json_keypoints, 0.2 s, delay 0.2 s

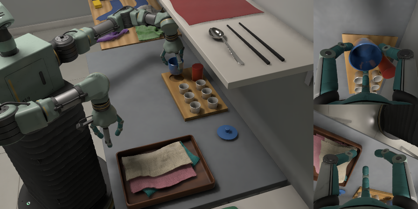R 461 60 114, 0 0 -100, -76 64 0, 50, tips 0 -33 147, 29 16 146, -29 17 146. L 336 622 92, -1 17 -99, -2 99 17, 70, tips 0 42 146, 37 -20 146, -39 -23 146. Base. Camera 1114 -369 899, -52 55 -65, 76 64 -6
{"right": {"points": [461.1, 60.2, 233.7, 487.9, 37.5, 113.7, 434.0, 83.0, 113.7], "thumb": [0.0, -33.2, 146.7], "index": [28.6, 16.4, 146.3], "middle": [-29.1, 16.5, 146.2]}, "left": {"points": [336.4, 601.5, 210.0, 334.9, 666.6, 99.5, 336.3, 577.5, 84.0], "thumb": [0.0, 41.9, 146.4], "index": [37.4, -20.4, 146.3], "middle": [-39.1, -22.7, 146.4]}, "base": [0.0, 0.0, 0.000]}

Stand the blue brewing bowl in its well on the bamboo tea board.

{"right": {"points": [460.9, 60.1, 234.0, 487.6, 37.4, 113.9, 433.6, 82.9, 114.1], "thumb": [0.0, -33.3, 146.2], "index": [28.3, 16.4, 146.3], "middle": [-29.0, 16.5, 146.2]}, "left": {"points": [353.7, 584.4, 206.2, 352.5, 642.0, 94.3, 353.7, 567.3, 81.5], "thumb": [0.0, 33.7, 144.9], "index": [26.5, -13.8, 143.6], "middle": [-27.5, -16.5, 144.6]}}
